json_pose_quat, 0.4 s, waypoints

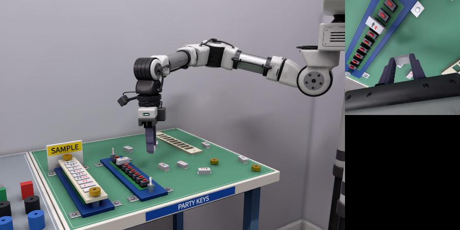R 664 370 887, -3 0 -100, 30 -95 -1, 32. Base. Camera 239 1177 1186, 39 -89 -22, -92 -40 -1
{"arm": {"position": [0.664, 0.370, 0.887], "rotation": [0.003, -0.988, -0.153, 0.013], "gripper": 0.032}, "base": [0.000, 0.000, 0.000]}

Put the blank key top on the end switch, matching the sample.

{"arm": {"position": [0.633, 0.450, 0.886], "rotation": [0.002, -0.994, 0.106, 0.004], "gripper": 0.024}}
